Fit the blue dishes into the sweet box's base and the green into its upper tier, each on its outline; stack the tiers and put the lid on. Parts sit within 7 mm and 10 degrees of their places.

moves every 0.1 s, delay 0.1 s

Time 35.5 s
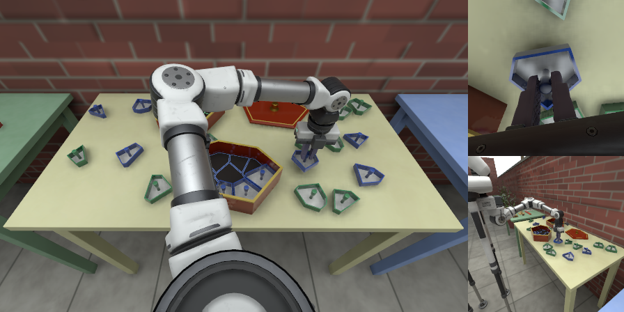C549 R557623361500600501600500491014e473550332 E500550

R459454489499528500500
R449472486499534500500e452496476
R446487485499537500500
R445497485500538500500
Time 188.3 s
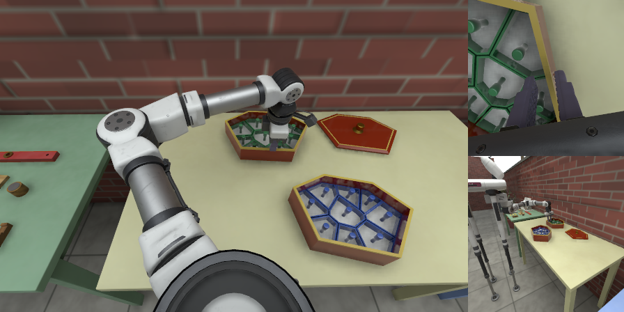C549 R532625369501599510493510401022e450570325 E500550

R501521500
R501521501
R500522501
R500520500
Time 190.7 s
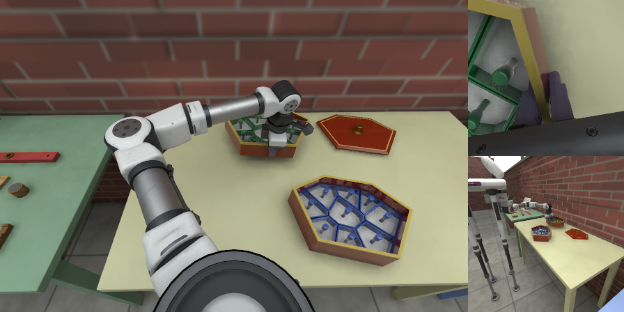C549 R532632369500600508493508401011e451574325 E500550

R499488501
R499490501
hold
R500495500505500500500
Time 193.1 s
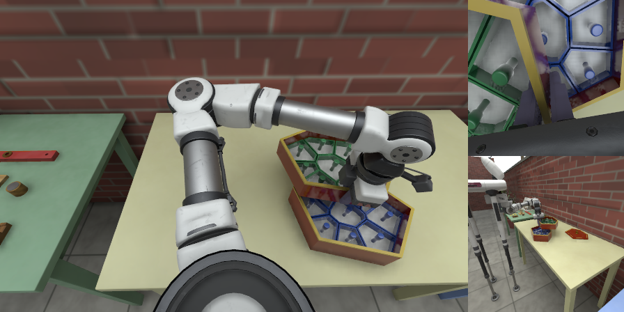C549 R571614311501599510481510402011e486560337 E500550

R522497467504503500500e536491504
R516497478e526492502
R510498487e516494501
R504498495e506495501
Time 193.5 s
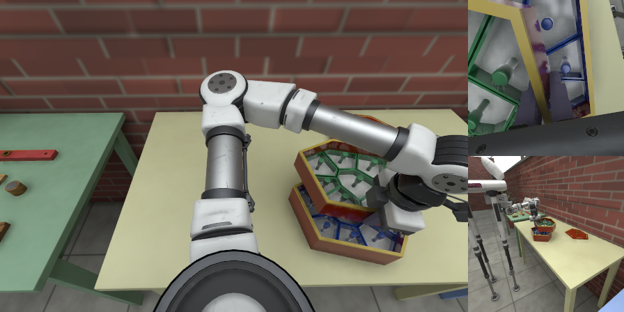C549 R578613301502599510478510403011e498558338 E500550

Re502494501
Re498494500
Re498494500
Re498494499
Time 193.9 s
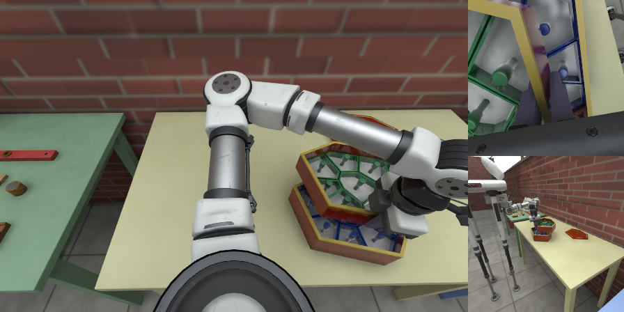C549 R578614301502599510478510403011e499559338 E500550

Re498494499
R500496501504500499500e499494500
R500496499e500494500
R500496496503500500500e501494501
R499496491502500500500e503495501
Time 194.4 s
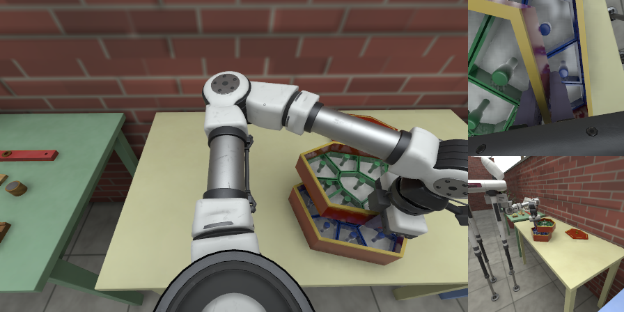C549 R578614300502599510478511403011e498559338 E500550

R497496485501501500500e503494501
R496497480501501500500e505494501
R496497478501500500500e508496500
R497496481501500500500e507496500
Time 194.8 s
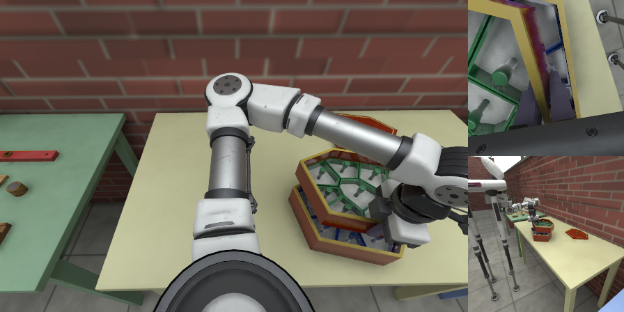C549 R577615295502600507477507403011e499560338 E500550

R498496487e505496500
R499498494503500500500e503495501
R499502498e502497501
R500503501e501496501
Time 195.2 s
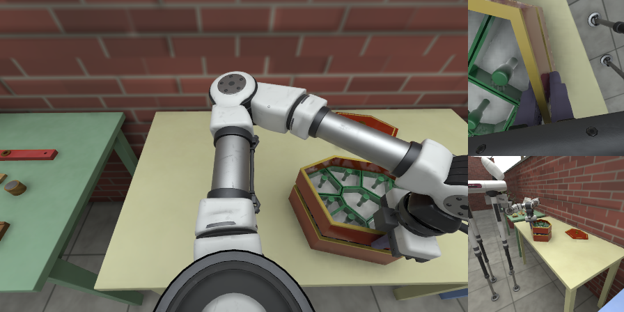C549 R576614289502600504478505403011e502560338 E500550

R500502502e500496501
R501501503e501495501
R500502502506500500500e502494501
R500504501e503494501
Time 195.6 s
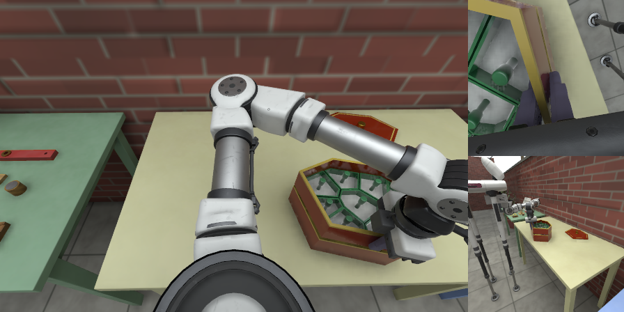C549 R576616289502600504478505403011e501561339 E500550

R500505500506500499500e504495501
R500503500505500500500e503495501
Re501495500
R500498501e500496501
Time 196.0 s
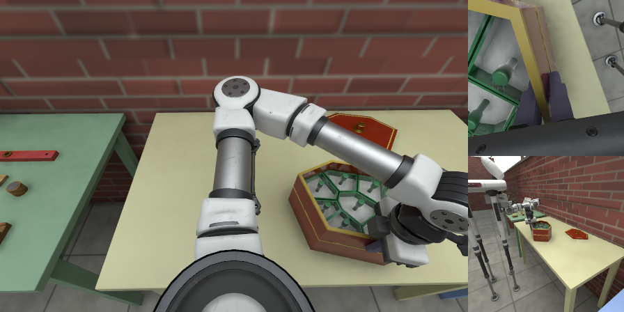C549 R576619289502600508478509403011e503561339 E500550

Re499495500
Re499495500
Re499495500
Re499495500
R500501501500500500512e499496500
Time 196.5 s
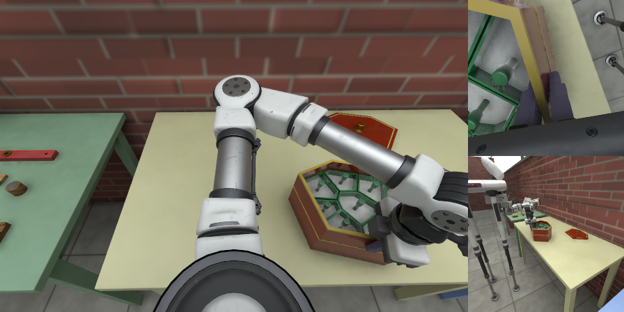C549 R576619289502600508478508403011e503561339 E500550

Re499495500
R500500501
hold
R500497500501500499522
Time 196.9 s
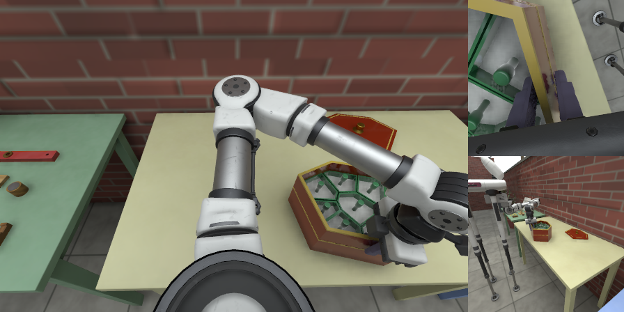C549 R576621290502600508478508403023e503561339 E500550

R500486500
R500473500500500500500
R499461501
R497458505
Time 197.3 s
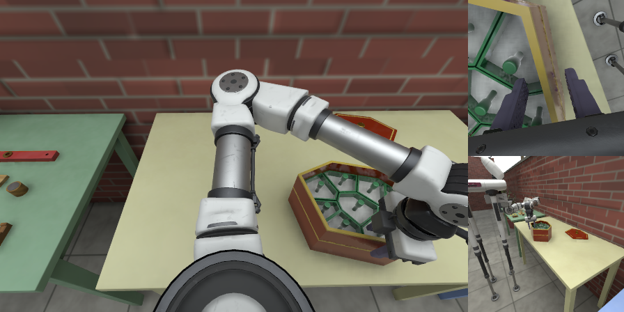C549 R576611290503600508478508403045e502556338 E500550

R491470518
R484487533
R477498548499500500500
R472500557499499500500e447518495
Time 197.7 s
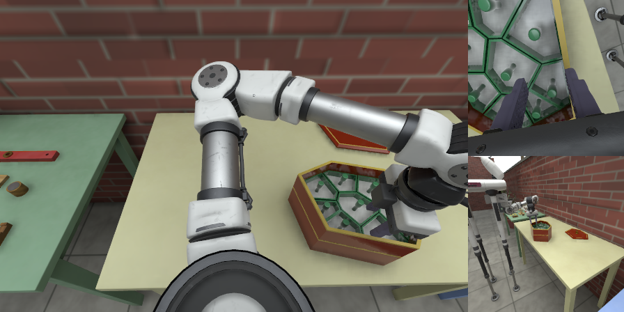C549 R571603301503600507478508403045e489555337 E500550

R470500562499499501500
R469500563499500501500e450500486
R469500563499500501500e454494484
R468500563499499500500
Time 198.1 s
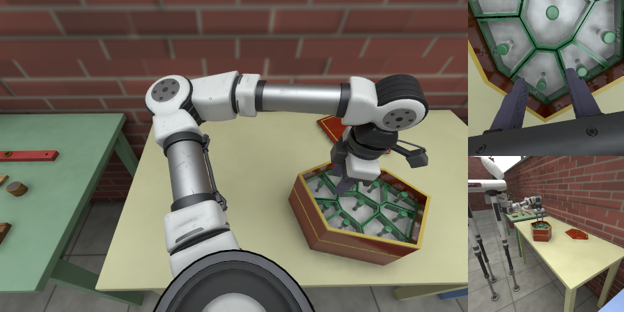C549 R558603327502600506478506403045e469557332 E500550

R469501563
R469501564
R469500564500500501500
R469500563499499501500
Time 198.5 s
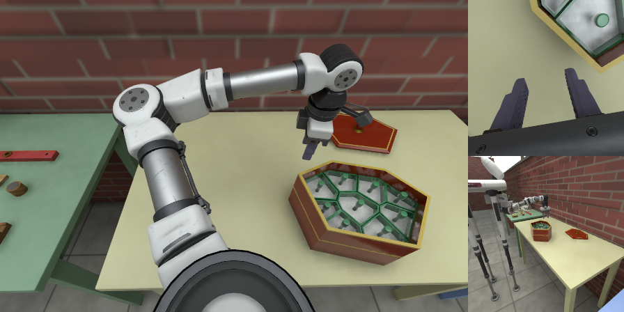C549 R545603352502600504479504402045e459561329 E500550

R470500563
R470501564
R469501564500500501500
R470501563499500501500
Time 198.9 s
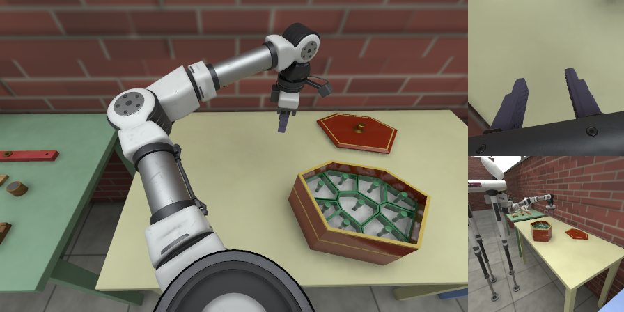C549 R533603378501600502480502402045e458562328 E500550

R470500564
R471503564500499500500
R472515561500499500500
R475530555
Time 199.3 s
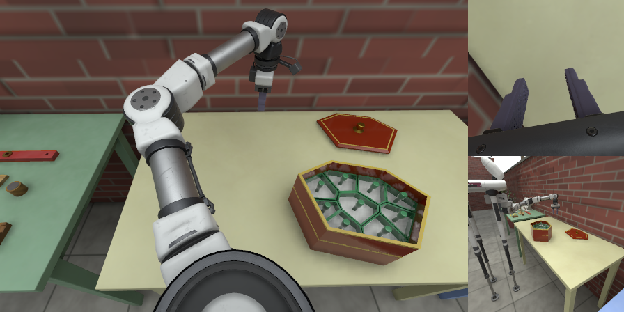C549 R520605403501600500481501402045e466562332 E500550

R482546542500500501500
R489553527
R496546513
R500532504
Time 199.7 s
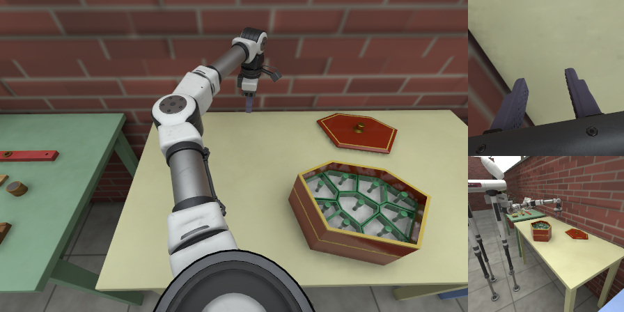C549 R514623415501600500481500402045e473571335 E500550

R502515501
hold
R501500500
hold
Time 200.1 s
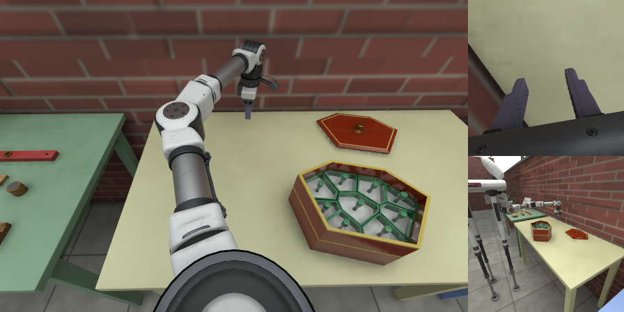C549 R515627415500600500481500402045e473573335 E500550

hold
B500499500
B500496500
B499492500
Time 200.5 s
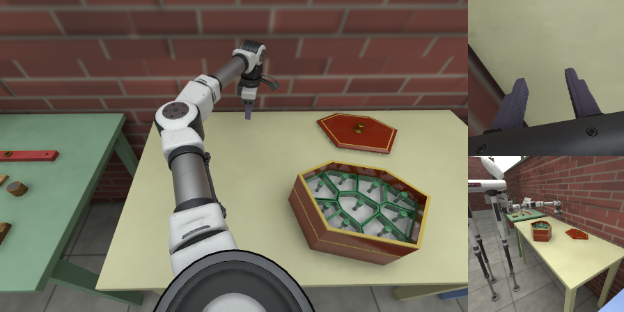C549 R515627415500600500481500402045e473573335 E500550

B499488500
B498484500
B498480500
B498476500
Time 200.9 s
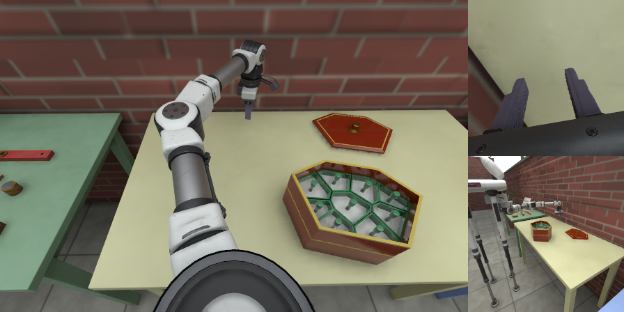C549 R515627415500600500481500402045e473573335 E500550

B498473500
B497470500
B497466500
B497463499
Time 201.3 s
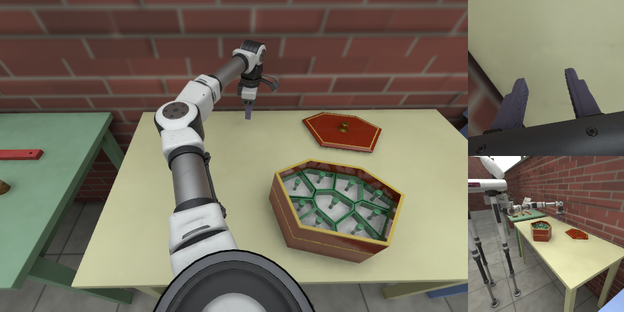C549 R515627415500600500481500402045e473573335 E500550

B497460499
B496459500
B496457500
B495455500
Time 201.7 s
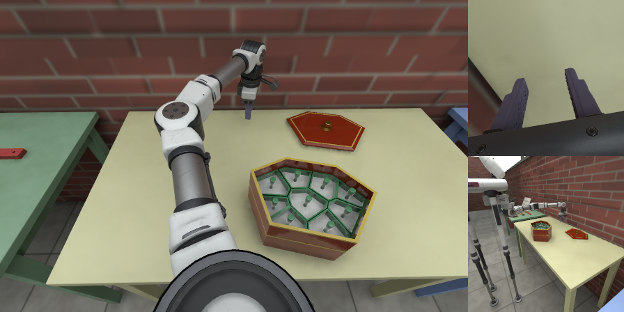C549 R515627415500600500481500402045e473573335 E500550

B496453500
B496452500
B496452499
B495452499
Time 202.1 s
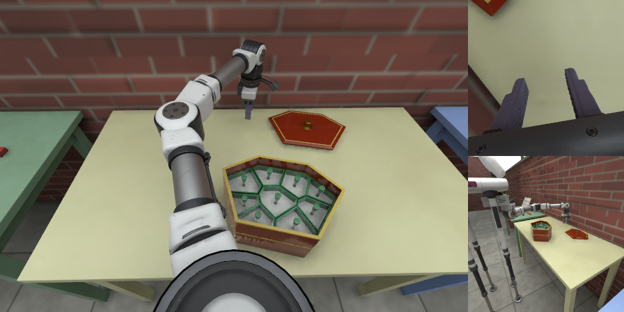C549 R515627415500600500481500402045e472573335 E500550

B495452500
B496453500
B496454500
B496455500
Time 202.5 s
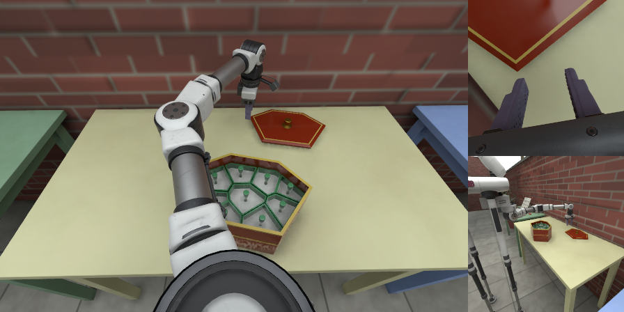C549 R515627415500600500481500402045e472573335 E500550

B496456500
B496459500
B496461499
B497464500
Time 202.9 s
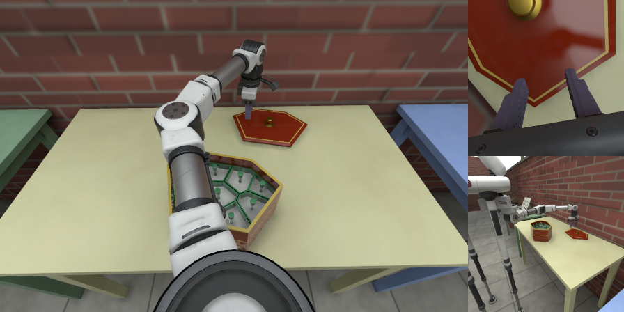C549 R514627415500600500481500402045e470573336 E500550

B497466500
B497470500
B497473499
B498477500
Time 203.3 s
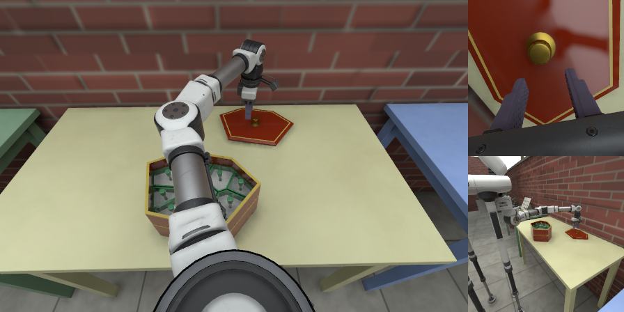C549 R515627415500600500481500402045e472573335 E500550

B499481500
B499485500
B499489500
B499492500
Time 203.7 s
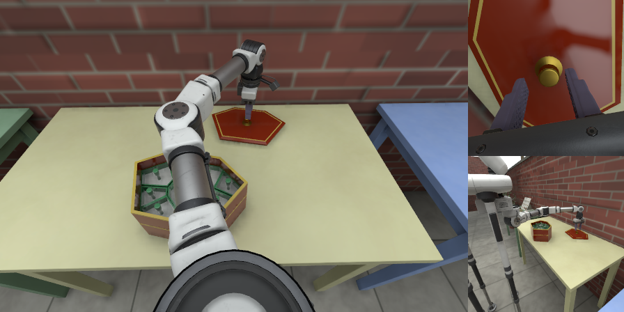C549 R515627415500600500481500402045e472573335 E500550

hold
hold
hold
R498500500
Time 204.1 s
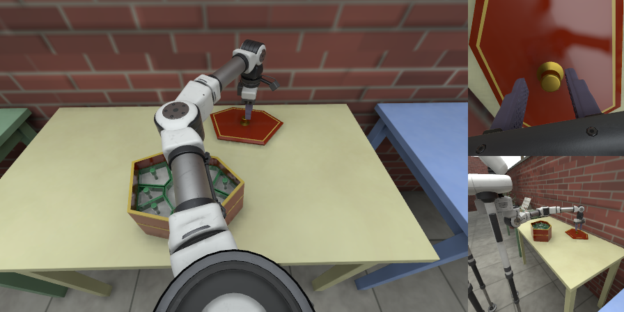C549 R515627415500600500481500402045e472573335 E500550

R497500500
R494502500
R492505499
R492512499
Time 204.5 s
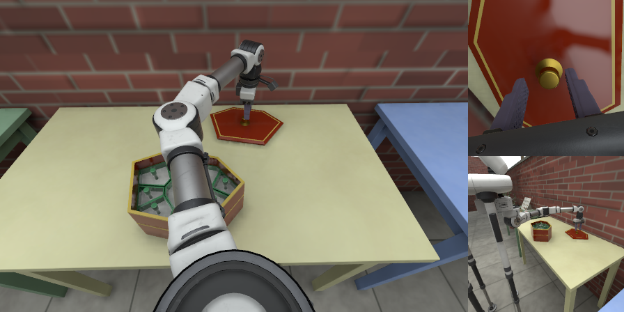C549 R513628415500600500481500402045e472573335 E500550

R494518500
R497518500
R499513500500500500460
R500507500500500500460
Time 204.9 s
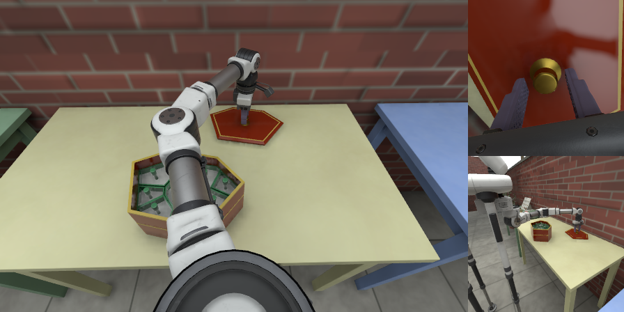C549 R511634415500600500481500402045e470576334 E500550

R500503500500500500460
R500501500
R500500500500500500463
hold
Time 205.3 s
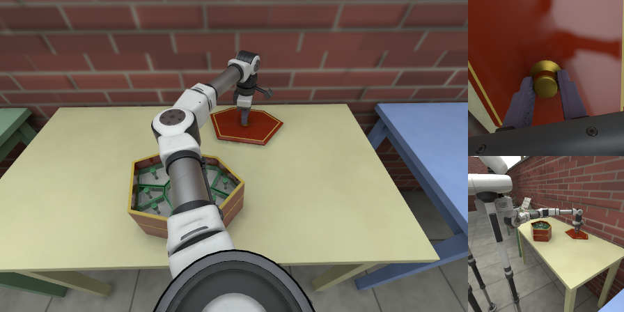C549 R511635415501600500481500402027e470577335 E500550

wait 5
R500496500
R500490500
R500477500
R500465500
R500452500
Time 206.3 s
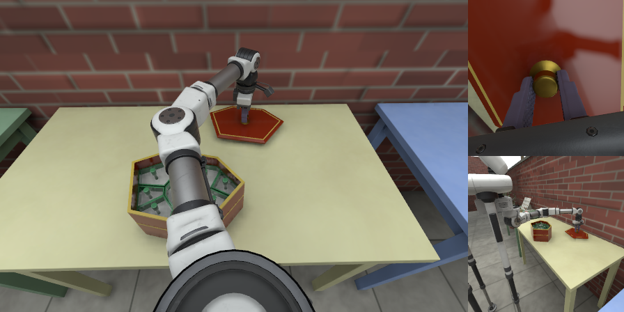C549 R511630415500600500481500402027e470573334 E500550

R500445499
R498442495
R495444489
R488451477
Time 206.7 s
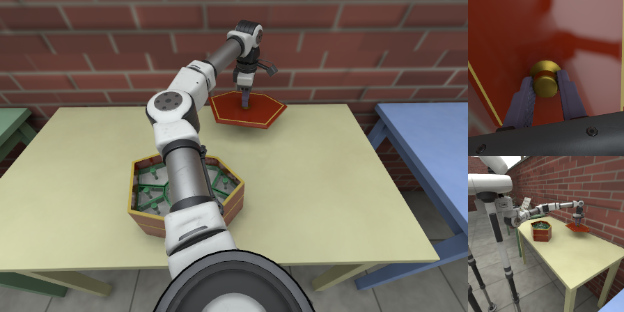C549 R511612414501600500481500402027e470564334 E500550

R483460466500501500500
R477473455e453483473
R475484448e449485467
R473494445e449489463
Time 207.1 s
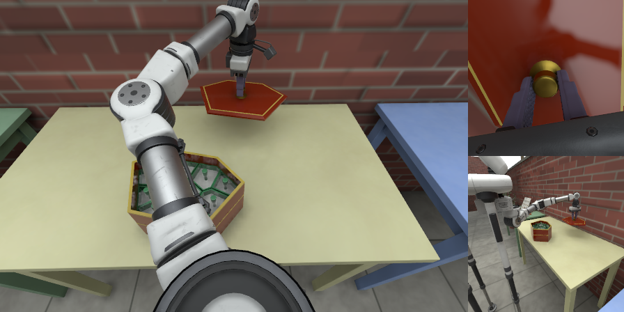C549 R503595399500600501480501402027e452554323 E500550

R473498444499501500500
R473500445
R474500444
R473499445
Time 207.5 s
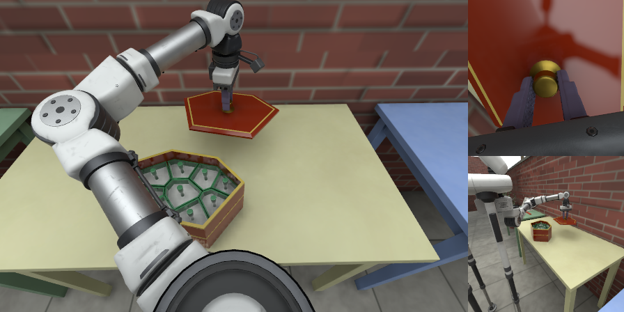C549 R493594377500600501479501402027e434553307 E500550

R473499444499501500500e467488449
R474499445e470485445
R474500445e474491446
R477502451
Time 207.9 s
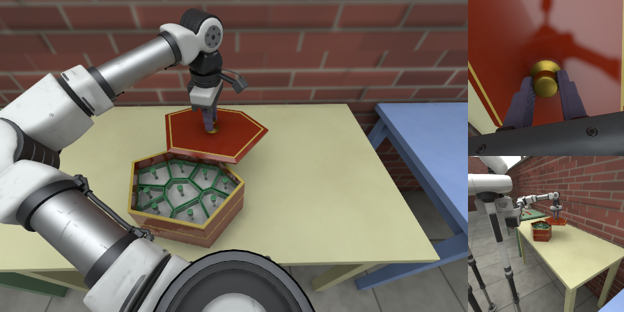C549 R483594358500600500478500402027e424550292 E500550

R480504457
R486505470500501499500
R491504481
R496502492
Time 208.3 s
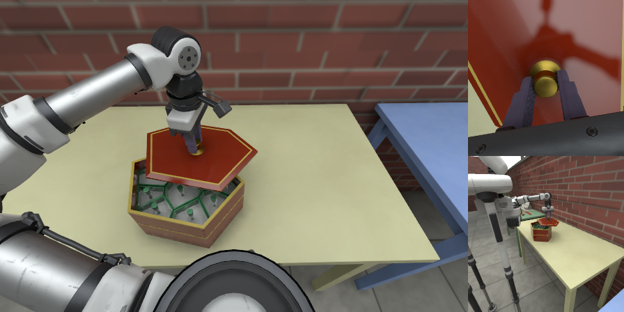C549 R475595340500600501478501403027e415552273 E500550

hold
R500499500
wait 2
R498500496
R496501492
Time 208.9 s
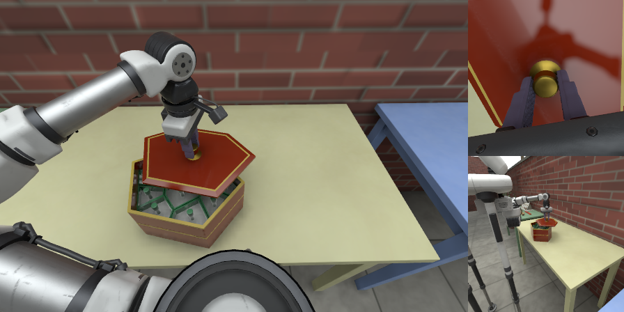C549 R474596339500600500477500403027e415553272 E500550

R492501484501500500500
R489501478502500500500
R487502474502500500500
R487503475502500499500
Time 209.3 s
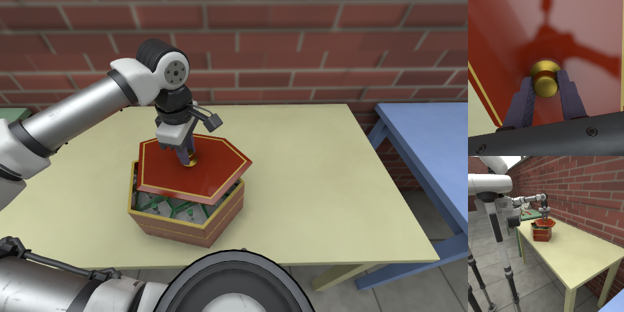C549 R470597332500600502478502403027e412555262 E500550

R490503481
R493504488
R497506494500500500500
R499507498
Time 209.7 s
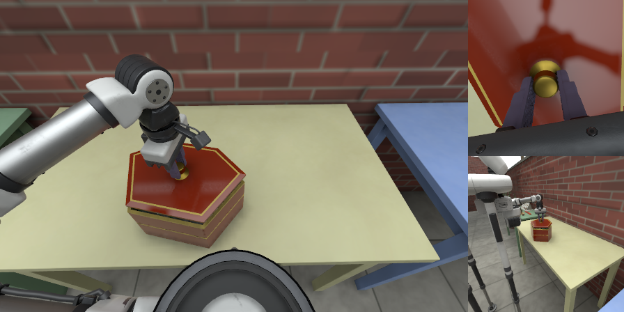C549 R467599325501600504478504403027e411559254 E500550

R500505498
R500503498
R499503498499500500500
R499504499498500501500
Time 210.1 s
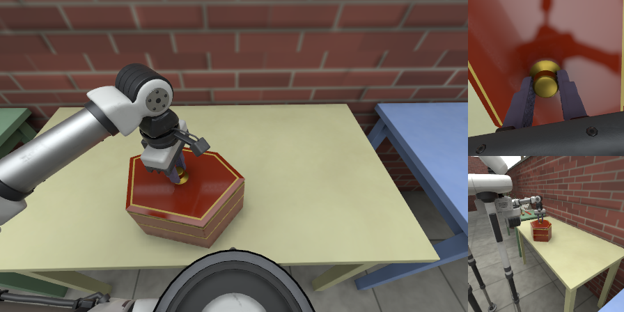C549 R467601324501600504478504403027e411560253 E500550

R500505500497500501500
R500505501497500501500
hold
R500502500
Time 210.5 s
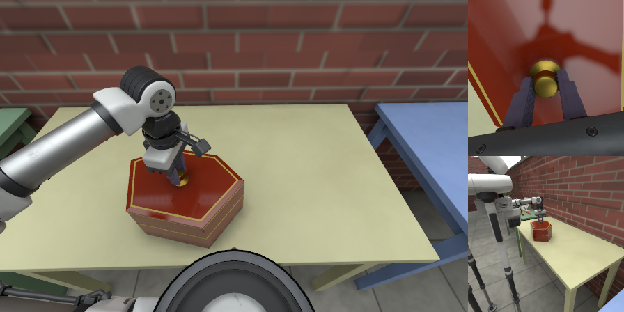C549 R466603325500600500478500403027e411559255 E500550

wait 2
R500504500500500500540
R500504500500500500540
R500504500500500500540
R500502500500500500540
R500495500500500500540
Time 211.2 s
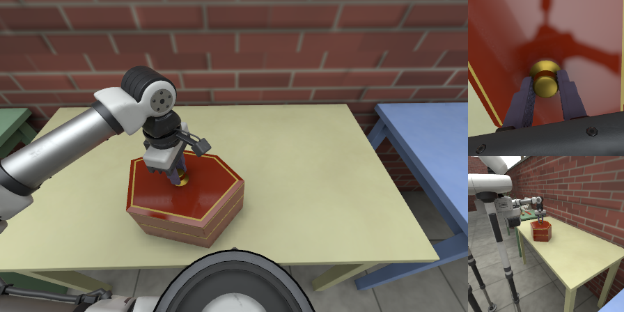C549 R466603325500600500478500403035e411560255 E500550

R500482500500500500528e502486498
R500465500e507465494
R500452500e510458494
R500446500e510465498
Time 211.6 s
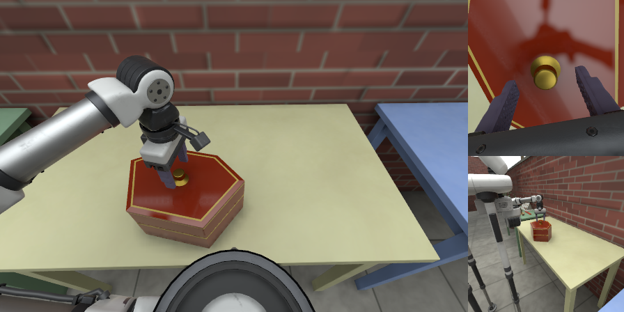C549 R466597324500600500478500403067e412553254 E500550

R500451500e508476501
R500467500
R500482500
hold
